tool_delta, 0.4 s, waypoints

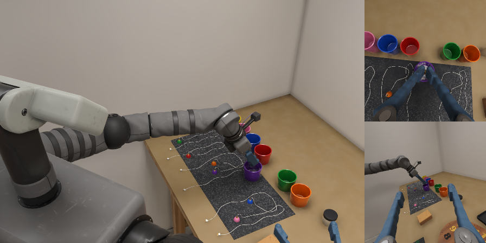R 276 758 542, -8 7 99, 99 6 8, 124. L 216 882 923, 46 87 17, 35 0 -94, 4. Camera 966, -2 61 80, 100 4 0

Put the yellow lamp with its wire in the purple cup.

R500500500 L497498414499528500540
